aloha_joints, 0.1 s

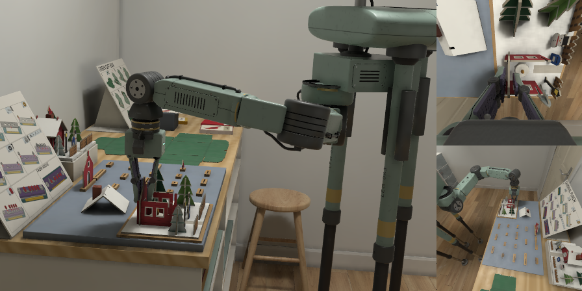R joints -61 99 82 104 -101 -96 68, 708 68 91, 0 -1 -100, -93 38 0, 14. Torso joints 618. Base. Camera 958 1400 516, -30 -93 -22, -96 29 5
[-1.067, 1.719, 1.427, 1.820, -1.758, -1.668, 1.182, 0.12, 0.618, 0.000, 0.000, 0.000]

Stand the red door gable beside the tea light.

[-1.061, 1.754, 1.381, 1.795, -1.799, -1.708, 1.188, 0.17, 0.619, 0.000, 0.000, 0.000]
